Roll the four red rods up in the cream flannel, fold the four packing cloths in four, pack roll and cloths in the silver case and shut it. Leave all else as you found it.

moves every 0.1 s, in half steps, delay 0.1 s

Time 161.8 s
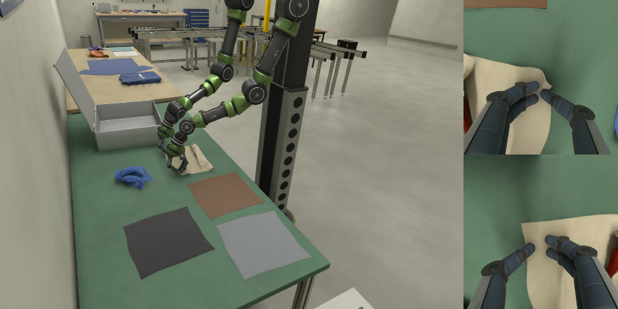C530 R420697590506600503588494547015t500482646i512515647m488515647e488603651 L441697545505600502412506453008t500512645i512487646m488487646e529601567

R502490504500500504500t500494501i500504500m500504500 L504488500498500503500t500513502i500496501m500496501
R503488502500500504500t500485500i500512500m500512500 L504486500t500519500i500488500m500489500
R503488502t500487499i500515500m500515500 L502486501t500520499i500484500m500484500
R502490501498500503500 L503488502501500503500t500510499
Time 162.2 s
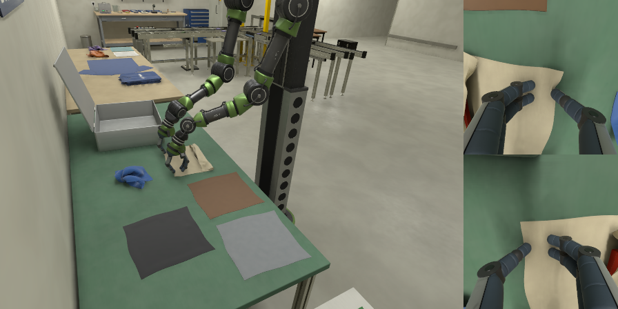C530 R420696590504600502588496547036t500470647i512524647m488524647e490603653 L441696545504600502412504453037t500532646i512477646m488478646e531602567

R503494502t500497499 Lt500501499
R503496502 L503496502499500502500t500496500
R503496502499500502500 L503496502499500502500
L505496503
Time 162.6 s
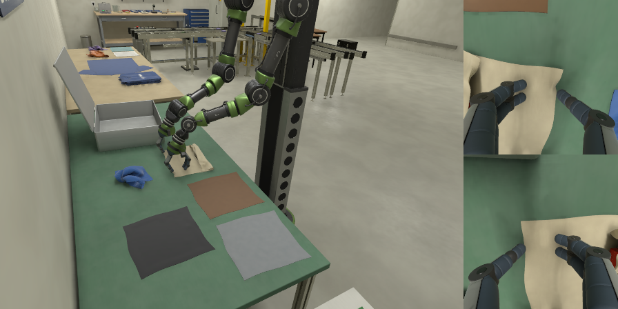C530 R420695590503600501588497547045t500467646i512530647m488530647e491604654 L441695545503600501412503453046t500533645i512470646m488469646e533602568

L505498503499500502500
L505498503
R503498499499500502500
L504498500
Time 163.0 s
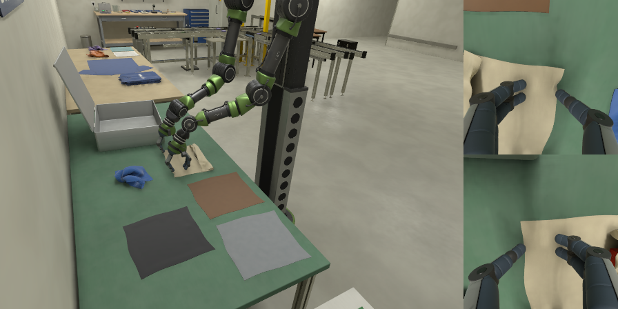C530 R421695590502600501588498547046t500467646i512530647m488531647e491604654 L442695546502600501412502453046t500532646i512469646m488469646e534602568

R503498502 L504498500
hold
R502498501
hold
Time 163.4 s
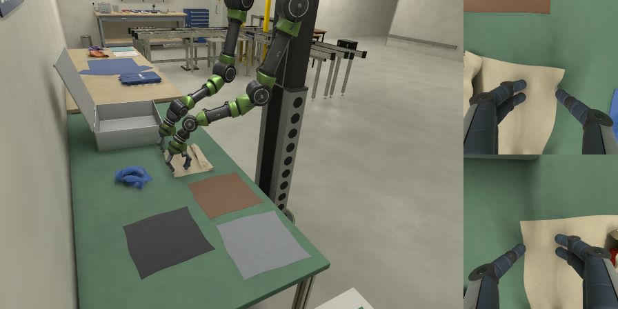C530 R421695590502600501588498547046t500467646i512530647m488531647e492604654 L442695546502600501412503453046t500532646i512469646m488469646e534603568

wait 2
R498502499 L496504502
R497508498501498498500 L491510504
R497510498 L491512504
R498512499 L493512503
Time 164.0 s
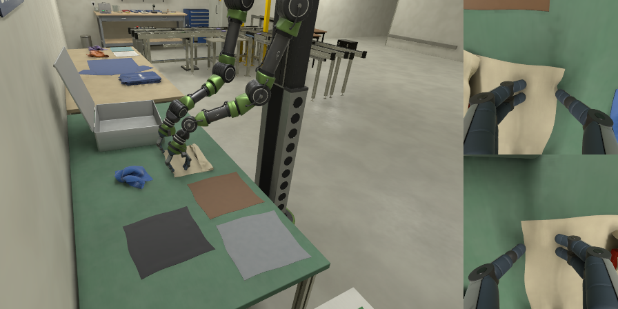C530 R420696590502600501588497548046t500467646i512530647m488531647e491603653 L441696546502600501412503453046t500532646i512469646m488469646e532602568

R500512500 L497510501
R502510501 L500510500
R502506501 L502506501
R502504501 L502504501
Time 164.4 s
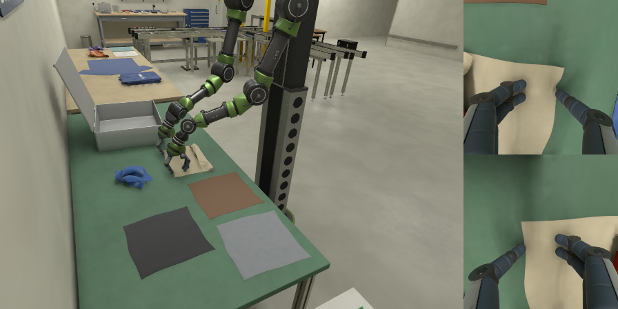C530 R420698590502600501588497548045t500468646i512530647m488531647e490603652 L440698546502600501412502453045t500532645i512469646m488469646e530601568

hold
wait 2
R503504502t500502499i500498499m500498499 L503504502t500498500i500502500m500502500
R505504503t500507499i500494499m500494499 L507504504t500492498i500506499m500506499
R510504504t500513497i500489498m500489498 Lt500486497i500511498m500511498
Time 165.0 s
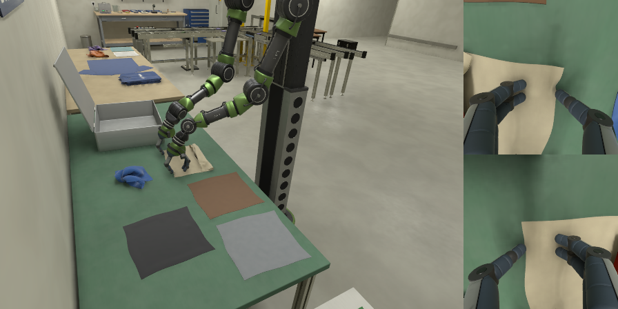C530 R420698590502600501588498548044t500468645i512530646m488530647e490603652 L440698546502600501412502453044t500531645i512470646m488470646e530601568

R511502505t500514497i500489498m500489498 L510502504t500484496i500512498m500512498
Rt500519494i500485496m500485496 L510502504t500481494i500515496m500516496
R507500504t500516494i500486496m500486496 L510500504t500485495i500514497m500514497
R507500504t500511496i500489497 Lt500490498
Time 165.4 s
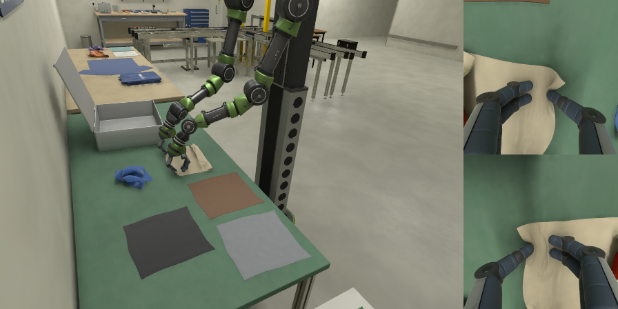C530 R421698590502600501588497548013t500486641i512516644m488516644e490603653 L441698547502600501412502453011t500512640i512484643m488484644e531602568

R508498505t500503501i500495500m500495500 L507498504t500511506i500493504m500493504
Rt500486508i500511505m500511505 L507498504t500515507i500489504
R507498504t500487507i500510505m500510505 L507498504t500512505i500492503m500492503
R508498503 L510500504i500496502m500496502
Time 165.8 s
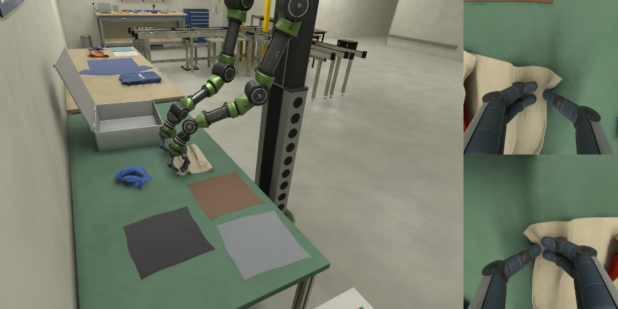C530 R422698591503600501588497548010t500486643i512514645m488514645e491604654 L442698547502600501412502453017t500517644i512483646m488483646e533602568

Rt500495502 L508502503t500504502i500499501m500497501
R505502503i500502500 Lm500499501
Rt500497501i500502500
Rt500497501i500501500
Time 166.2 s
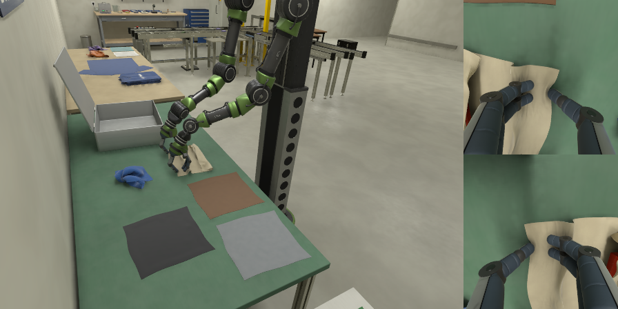C530 R422698591502600501588497548020t500481645i512519647m488519647e492604654 L443698547502600501412502453022t500520645i512481647m488481647e533602568

Rt500497501 L503504502
Rt500497501
hold
R502504501499500502500 L503504502499500502500
R502504501498500503500 L503504502500500504500
R502504501497500505500t500496501 L503504502498500506500m500499500
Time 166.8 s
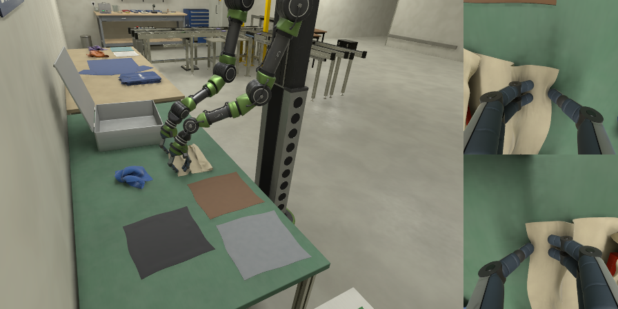C530 R423698591502600501588498548021t500481645i512519647m488519647e492604655 L443698547501600501412501452022t500520646i512481647m488481647e534603569

Lt500502501
R503504502t500501500i500499500m500498500 L504504500t500497499i500502499m500502499
R503504502t500507498i500496499m500495499 L506504502t500492497i500505498m500506498
R505504503t500511496i500493498m500493498 Lt500487495i500509497m500509497
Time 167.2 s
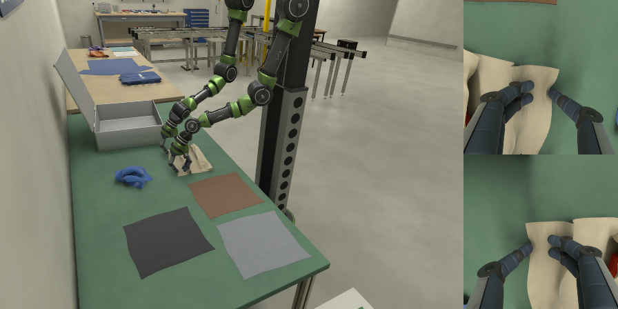C530 R423698591500600500588500548022t500479646i512519646m488518646e493604655 L443698548499600500412499452021t500520646i512482646m488482646e535603569

R507504504t500513495i500491497m500491497 L507504504t500488496i500508498m500509498
R507502504t500510497i500492498m500493498 Lt500492497i500506499
R507500504m500495499 L507500504t500495498i500505499m500505499
R507498504t500504499i500496499m500496499 L507498504t500496499m500504499
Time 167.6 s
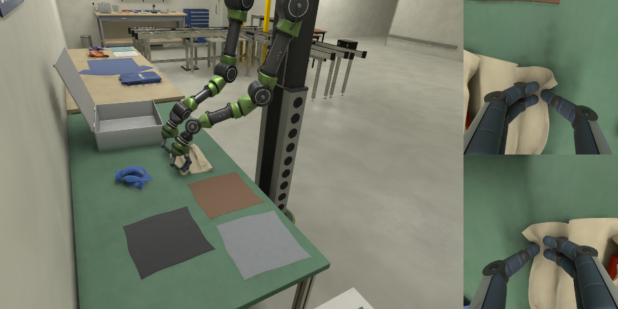C530 R423698592500600500588500548000t500493641i512510644m488509644e494605656 L444698548499600500412499452000t500507641i512490644m488491644e536603569

Rt500503499i500497499m500496499 L508498503i500503500
R506498502t500503499i500497500m500496499 L508498503i500503500m500503500
R506500502 L508500503t500497500
R506500502 Li500503499m500503499
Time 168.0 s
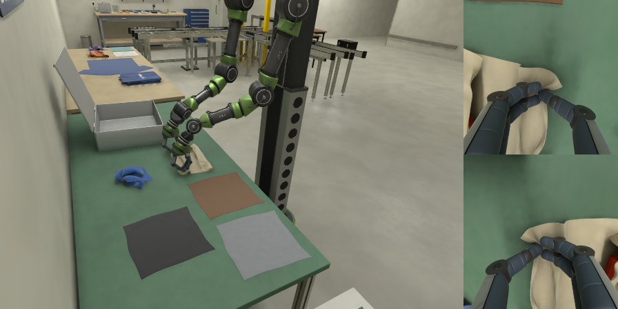C530 R424698592500600500588500548000t500494641i512507643m488507644e495605657 L445698548499600500412499452000t500505641i512493644m488493644e537604569

R505500503t500504499i500497499m500497499 L503500502t500496499i500504499m500504499
Rm500496499
Lt500496498
Ri500497499 Lt500495498i500504499m500504499
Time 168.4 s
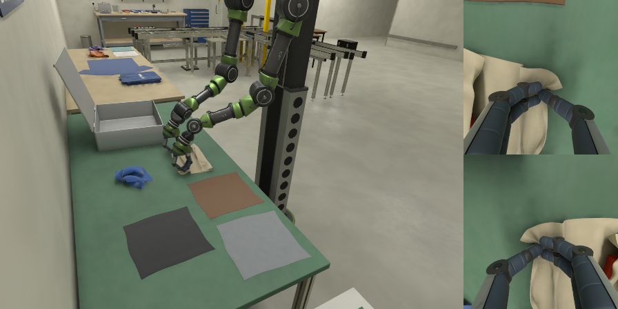C530 R425698593500600500588500548000t500495642i512507644m488507644e495605657 L445698549499600500412499452000t500505642i512494644m488494644e538604569

Rt500504499
L502500501
Rt500505498i500496499m500495499 Lm500505498
Li500505498
hold
R502500501
R502496501t500505498m500495498 L502496501
R503492502i500496499 L503492502
R503486502 L505486503
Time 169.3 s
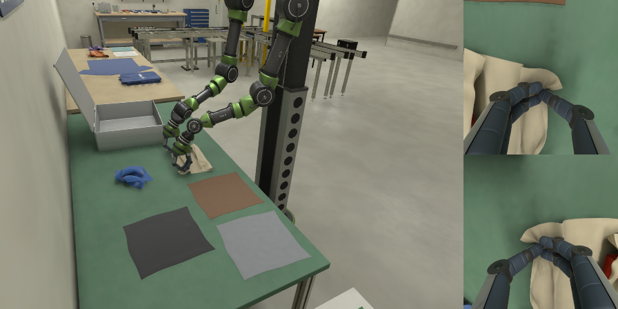C530 R425698593500600500588500548000t500495642i512506644m488506645e495605657 L445698549499600500412499452000t500505642i512494644m488495644e538604569

R505478503m500494498 L505478503
R507472504t500506498i500495498 L507472504
R508468503 L508468503
R508470503 L510470504
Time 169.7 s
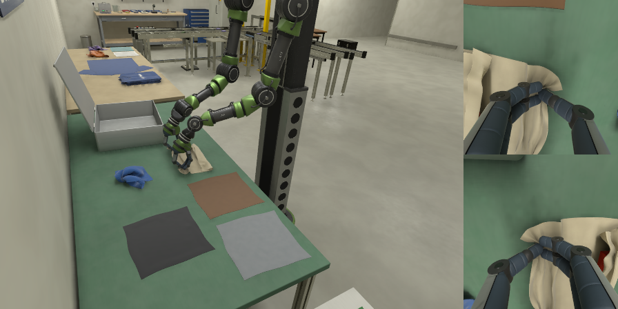C530 R426694593500600500588500548000t500495643i512506645m488506645e497605659 L446694549499600500412499452000t500505642i512494644m488495644e541604570

R508472503m500493497 L508472503
R505478503t500506497i500495498 L505478503
R503484502 L503484502
R503490502 L502490501
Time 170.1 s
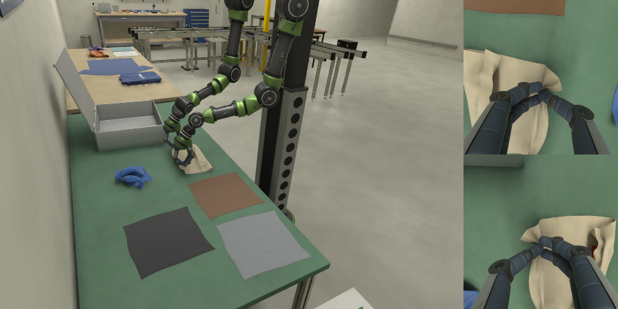C530 R426690593500600500588500548000t500495643i512506645m488506645e499606661 L447690550499600500412499452000t500505642i512494644m488495644e544605570

hold
hold
L502498501
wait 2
R505492503 L505492503
R510486504500502500500 L510486504
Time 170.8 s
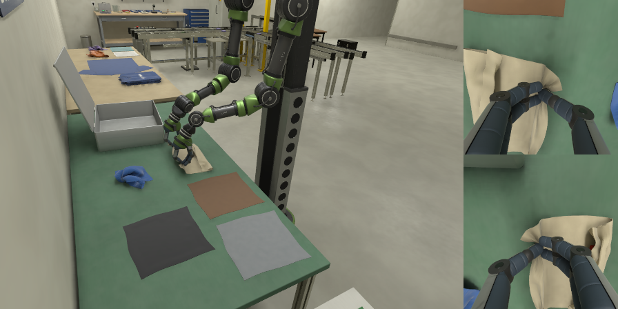C530 R427689594500600500588500548000t500495643i512506645m488506645e499606661 L447690550499600500412499452000t500505642i512494644m488495644e544605571

R516476508 L516474505
R522466509 L522466509500502500500
R529458514500502500500 L529458511
R533454516 L532454513
